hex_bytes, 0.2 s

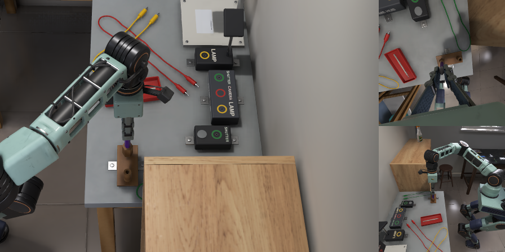R -42 1240 749, 0 100 0, 10 0 -99, 13. Camera 1356, 7 85 52, 100 -8 0

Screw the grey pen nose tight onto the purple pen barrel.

8008008008008039FEFF4
